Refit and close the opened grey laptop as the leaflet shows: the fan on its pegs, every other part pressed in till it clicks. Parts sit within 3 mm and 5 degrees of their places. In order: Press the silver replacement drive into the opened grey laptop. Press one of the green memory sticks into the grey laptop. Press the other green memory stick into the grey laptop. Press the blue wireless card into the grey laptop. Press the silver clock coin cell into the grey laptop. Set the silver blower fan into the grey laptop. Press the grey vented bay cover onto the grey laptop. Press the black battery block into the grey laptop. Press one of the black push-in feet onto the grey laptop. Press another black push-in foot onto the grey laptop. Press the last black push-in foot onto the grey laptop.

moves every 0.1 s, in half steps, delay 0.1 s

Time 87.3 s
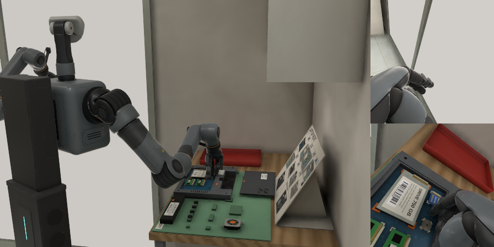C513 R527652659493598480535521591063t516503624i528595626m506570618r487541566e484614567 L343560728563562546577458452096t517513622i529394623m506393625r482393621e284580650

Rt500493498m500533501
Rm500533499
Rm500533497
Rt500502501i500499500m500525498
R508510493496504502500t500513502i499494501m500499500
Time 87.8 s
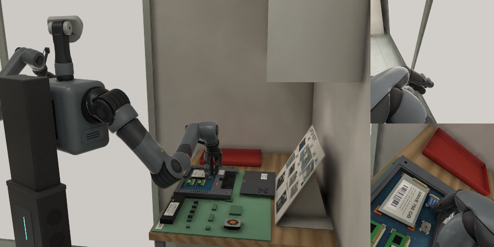C513 R526649659494598482535519592096t517487622i529605624m506597625r487541566e484614566 L342560728563562546577458452096t517513622i529394623m506393625r482393621e284580650

R510496487496506502500t500518502i499489501m500493500
R515486464501516496500i499491499m500489500
R516478427509528484500t500503500m500495500
R508480402518536476500t500502500i500500499m500496500
R505484392523540469500t500506500i500502500m500497500
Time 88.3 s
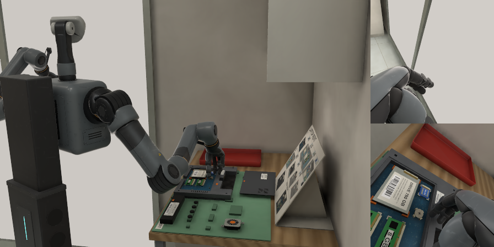C513 R528646649499599487548511587071t517503624i528591625m506591625r487541566e481616558 L344560729563563546577458452096t517513622i529394623m506393625r482393621e284580650

R505490392524542468500t500502500i500497500m500498500
R509494394523540469500t500501500i500497500m500499500
R511498394520540473500t500504500i500494500m500497499r500500498
R511498391516542475500t500499500i500499500m500499500r500499500
R509498390513542482500r500500501
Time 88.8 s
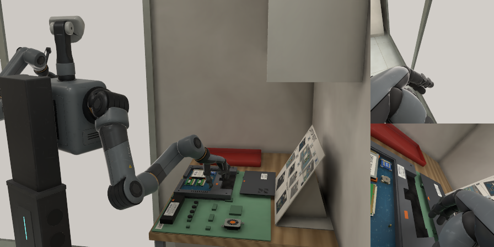C513 R531644624522598503573481565064t517507624i527588625m506588625r487541566e453618533 L343560728563563546577458452096t517513622i529394623m506393625r482393621e284580650

R510500393510542490500i500501500m500501500
R513504395506542499500m500501500
R515504396502542507500
R516504395501542516500
R516504395502542521500
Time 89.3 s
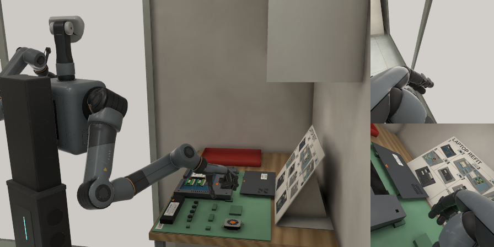C513 R535644592527596500592474528066t517506624i527588625m506588625r487541567e430617529 L343560728563563546577458452096t517513622i529394623m506393625r482393621e284580650

R517506396504542525500
R517508396504544528500
R516510405505540526500
R513512418506534519500
R509512437504526511500
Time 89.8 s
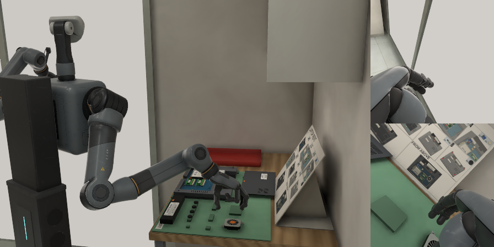C513 R538646566505600500599495491066t517506624i527588625m506588625r487541567e431617530 L343560728563562546577458452096t517513622i529394623m506393625r482393621e284580650

R505516456502518507500
R502512477
R500506493
hold
R500500500
R500500500500502500500
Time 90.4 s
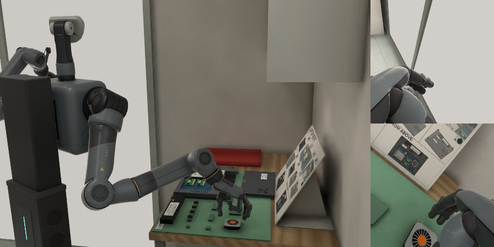C513 R539649558500600501598500480066t517506624i527588625m506588625r487541567e432618530 L343560728563562546577458452096t517513622i529394623m506393625r482393621e284580650

R503508500
R503522500
R503526500498498499500
R500522500
R500518500500500500500
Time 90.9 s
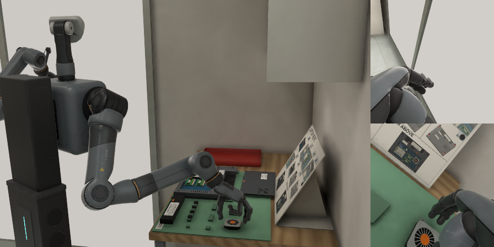C513 R540652557501600501598500480066t517506624i527588625m506588625r487541567e431618531 L343560728563563546577458452096t517513622i529394623m506393625r482393621e284580650

R500516500
R500510500
hold
hold
R500500500t500501500i500497500m500497500
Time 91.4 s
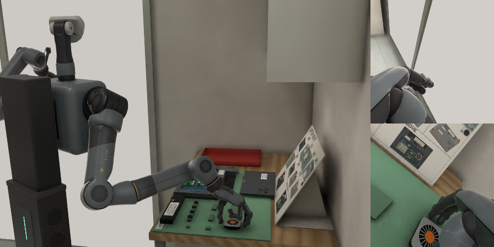C513 R540655557501600501598500480066t517506624i527588625m506588625r487541567e430619532 L343560728563563546577458452096t517513622i529394623m506393625r482393621e284580650

Rt500507500i499491500m500491500
Rt500510500i499489500m500489500
Rt500505500i500495500m500495500
Rt500496500i500495500m500500499
Rt500502500i500498500m500498500r500500499
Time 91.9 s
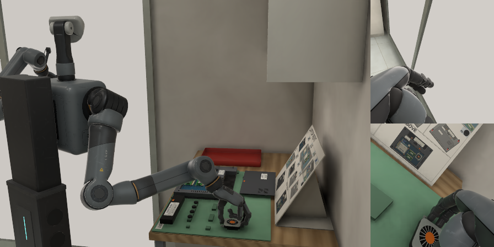C513 R540655557501600501598500480054t517510624i527581625m506580625r487541567e430619532 L343560728563562546577458452096t517513622i529394623m506393625r482393621e284580650

Rt501507499i500497499m500496499r500500497
Rt501512499i500496499m500495499
Rt501510499i500495499r500500497
Rt500511499i499492499m500494499r500500497
Rr500500497
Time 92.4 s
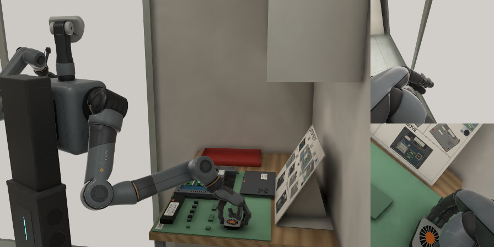C513 R540655557501600501598500480053t517510624i527580624m506579624r487541563e430619532 L343560728563562546577458452096t517513622i529394623m506393625r482393621e284580650

Rr500500497
Ri499493500r500500497
R500498500
R500492500t502511500r500501497
R499484502
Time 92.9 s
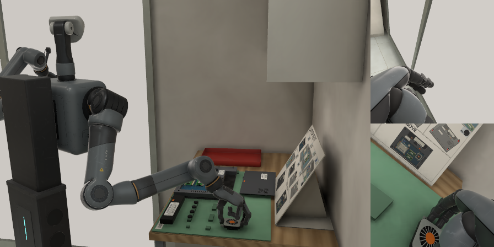C513 R540655558501600501598500480053t516510623i527580625m506579624r487541559e430619532 L343560728563562546577458452096t517513622i529394623m506393625r482393621e284580650

R497476510
R493474522r500501499e507500498
R486476546
R477480568
R472484589
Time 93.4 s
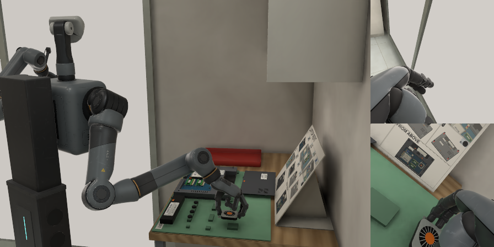C513 R538650563501600501598499480053t517510624i527580625m506579624r486542557e432619532 L343560728563562546577458452096t517513622i529394623m506393625r482393621e284580650

R469488599
R467490602e520514527
R467494602e529510519
R467498602e532510524
R467500602e529516539
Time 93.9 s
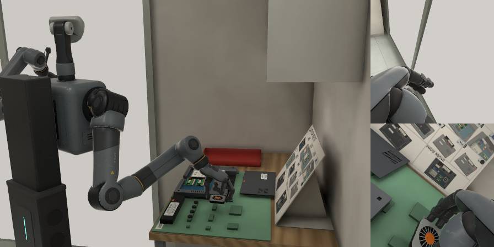C513 R529647588501600500598499480053t517510624i527580625m506579624r486542557e435623540 L343560728563563546577458452096t517513622i529394623m506393625r482393621e284580650

R467500602e524518552
R467500602e525516553
R467504602e537512547
R467506598e539510544
R473508584e527508545
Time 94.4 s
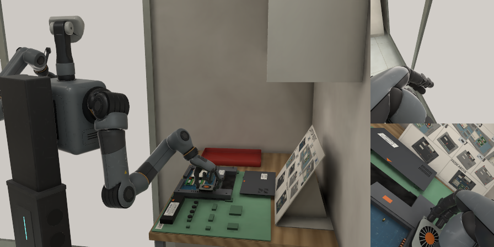C513 R519647619501600500598499480053t517510624i527580625m506579624r486542557e443627552 L343560728563563546577458452096t517513622i529394623m506393625r482393621e284580650

R477510568
R483512547
R489512529e513500510
R495508514e514498498
R500502503
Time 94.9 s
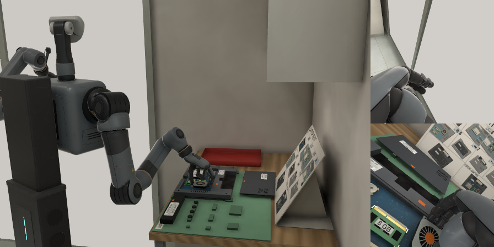C513 R514650632500600500598500480053t517510624i527580625m506579624r486542557e448628561 L343560728563563546577458452096t517513622i529394623m506393625r482393621e284580650

hold
hold
R500506500501504498500
R500510503502510494500
R500512503
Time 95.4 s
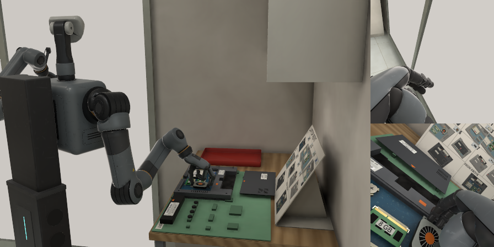C513 R515651633501600501597499477053t517510624i527580625m506579624r486542557e449628561 L343560728563562546577458452096t517513622i529394623m506393625r482393621e284580650

R500512500
R501512498
R501508498
R500506500
R500504500t500508499i500495499m500496499
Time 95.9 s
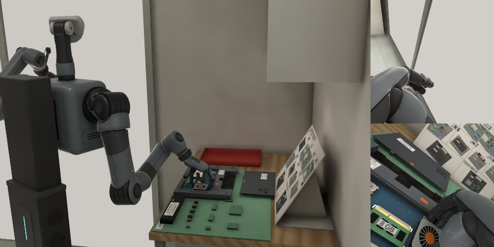C513 R515654633503600501597497475053t517510624i527580625m506579624r486542557e448628561 L343560728563562546577458452096t517513622i529394623m506393625r482393621e284580650

R500502500t500503500i500498500m500499500
Rt500499500i500501500m500501500
Rt500499500i500502500m500502500
Rt500498500i500502500m500502500
Rt500497500i500503500m500503500
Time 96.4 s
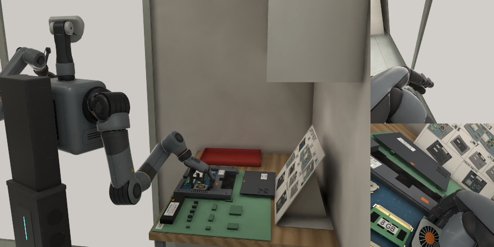C513 R515654633503600501597497475056t517508624i527581625m506580624r486542557e448628561 L343560728563562546577458452096t517513622i529394623m506393625r482393621e284580650

Ri500503500m500504500
Rt500499500m500504500
Rt500501500i500503500m500504500
Rm500504501
Ri500503500m500504501
R503500500
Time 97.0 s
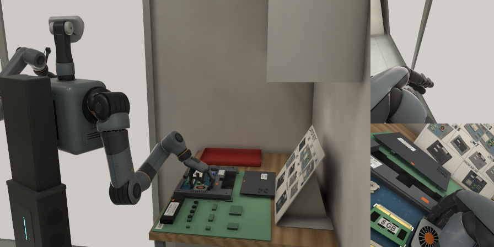C513 R514654633503600501597497475059t517507624i527583625m506581624r486542557e448628561 L343560728563562546577458452096t517513622i529394623m506393625r482393621e284580650

R503498500i500503500m500505501
R503492500i500503500
R503486500i500503500
R503482500i500503500m500503500
R500480500r500499502
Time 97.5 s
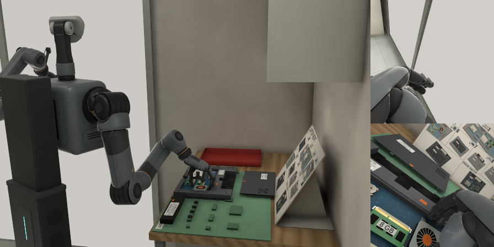C513 R515652633503600501597497475062t517507624i527585625m506586625r486542557e448628561 L343560728563562546577458452096t517513622i529394623m506393625r482393621e284580650

Ri500499500m500499499r500499505
R500496500t500501500i500499500r500498506
Rm500499500r500499506
Rr500499505
R500498500 L507500498
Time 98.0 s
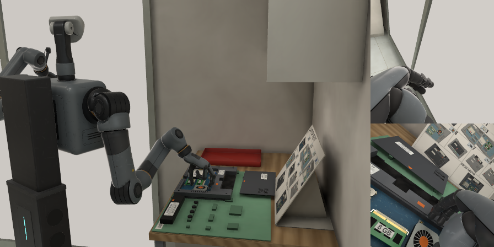C513 R515650633503600501597497475061t517508624i527586625m506585624r487540564e448629562 L343560728563562546577458452096t517513622i529394623m506393625r482393621e284580650

R500488500r500500502 L546500489e490462510
R500476500 L590500479e486432532
R503472500 L611500475
R503476500 L613500474
R500484500 L612500476
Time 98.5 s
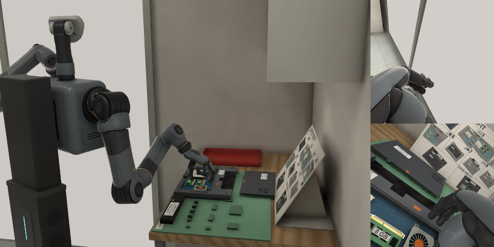C513 R515645633503600502597497475061t517508624i527586625m506585625r487540566e449628563 L362560724563562546577458452096t517513622i529394623m506393625r482393621e283568657

L602500476500500500500
L562500484
hold
L500498497
hold
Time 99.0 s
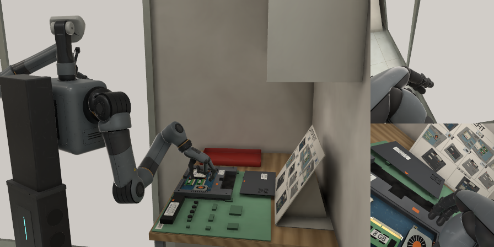C513 R515644633503600501597498475061t517508624i527586625m506585625r487540566e449628563 L380560720563563546577458452096t517513622i529394623m506393625r482393621e289552674

R499500502 L499500502
hold
R503502502 L503500502
hold
L502500501
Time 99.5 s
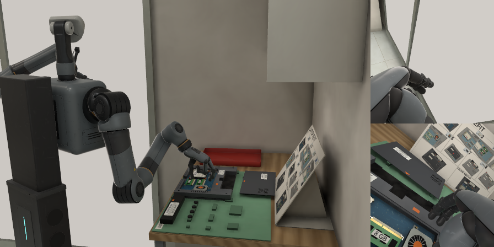C513 R515644633503600501597497475061t517508624i527586625m506585625r487540566e450628564 L380560720563562546577458452096t517513622i529394623m506393625r482393621e289552674

R500500500
L500500500
hold
B500500503
B500500514
B500500530
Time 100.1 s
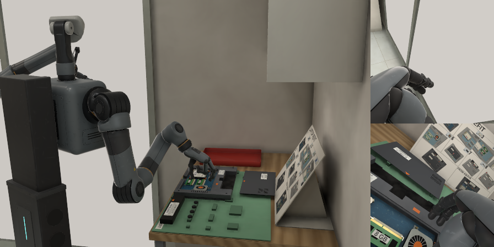C513 R515644633503600501597497475061t517508624i527586625m506585625r487540566e450628564 L380560720563562546577458452096t517513622i529394623m506393625r482393621e289551674

L497500500 B500500546
R498498503 B500500557
L496500499 B500500566
B500500572
L498498499 B500500574
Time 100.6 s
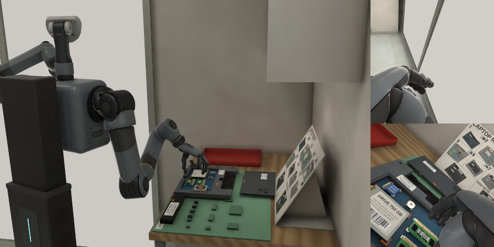C513 R508644652503600502599497490061t517508624i527586625m506585625r487540566e454628575 L361560718556562555583458463096t517513622i529394623m506393625r482393621e276552657

B500500573
R498500499 B500500568
B501500560
B501500549
L504500501 B500500536
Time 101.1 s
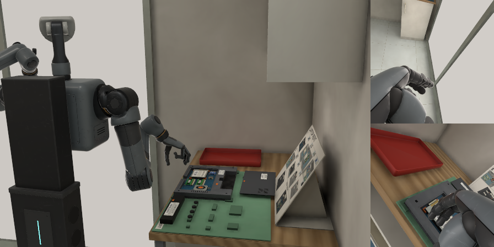C513 R486644684502600503598497518061t517508624i527586625m506585625r487540566e456628594 L326560706538562568590458488096t517513622i529394623m506393625r482393621e263552626

R503502500 B500500521
R504500498 L503500500 B502500506
R504500498 L503500502 B511500499
B525500498
B539500501
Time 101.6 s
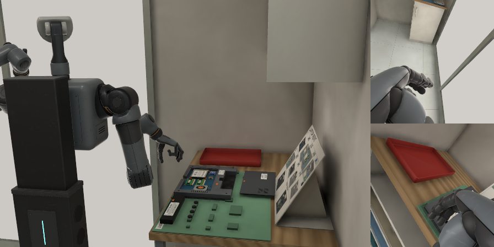C513 R479643691502600503597497525061t517508624i527586625m506585625r487540566e456628600 L319559702533562571590458494096t517513622i529394623m506393625r482393621e261552620

B550500502
B558500502
B561500502
B559500502
B554500502
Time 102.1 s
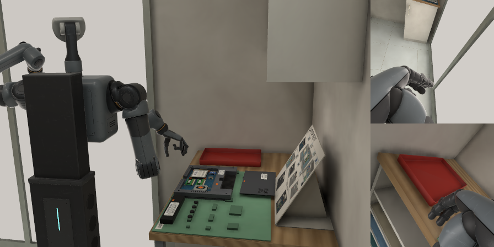C513 R485644718502600503597497525061t517508624i527586625m506585625r487540566e461628626 L324560730533562571591458494096t517513622i529394623m506393625r482393621e267551646

B545500501
B533500500
B519500500
B507500499
B500500493
